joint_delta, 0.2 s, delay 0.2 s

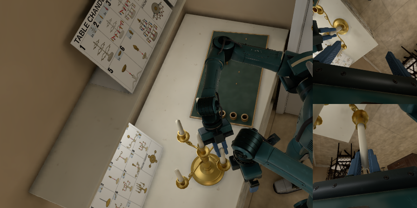R joints 102 34 -83 99 -64 77 151, 434 -24 397, -4 48 -87, -100 -10 0, 17. L joints 153 22 -120 79 -35 102 -133, 398 122 582, 0 0 -100, 0 100 0, 110. Torso joints 496. Base. Camera 525 443 1626, 7 -52 -85, -95 22 -21

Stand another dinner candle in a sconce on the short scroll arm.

R491503495507491490499483 B500500500
